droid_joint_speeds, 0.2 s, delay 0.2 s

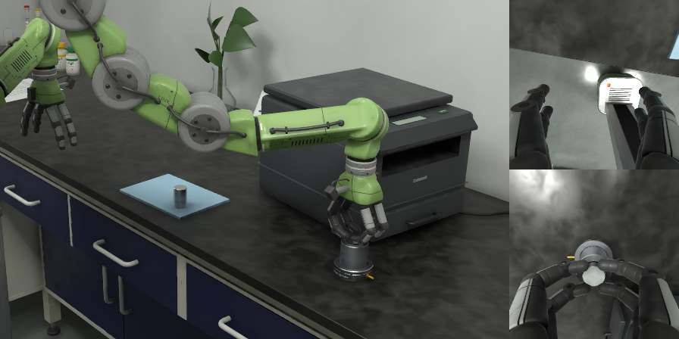R joints 45 27 21 49 140 119 13, 457 -576 895, 0 0 -100, 16 99 0, 11, tips 18 -14 130, 18 13 131, -18 12 131, -18 -13 131. L joints 16 -38 60 90 120 147 -166, 360 277 940, 0 0 -100, 0 -100 0, 126, tips 18 74 147, 18 -74 147, -18 -74 147, -18 74 147. Torso joints 799. Base. Camera -860 -1364 1630, 73 58 -36, 63 -78 2

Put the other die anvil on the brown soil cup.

[0.01, 0.01, -0.01, -0.01, 0.01, -0.02, 0.00, 1.00, 0.000, 0.000, 0.000, 0.000, 0.000, 0.000, 0.000, 0.000, 0.000, 0.000, 0.000, 0.000, 0.00, 0.00, 0.00, 0.00, 0.00, 0.00, 0.00, 0.00, 0.000, 0.000, 0.000, 0.000, 0.000, 0.000, 0.000, 0.000, 0.000, 0.000, 0.000, 0.000, 0.000, 0.000, 0.000, 0.00]
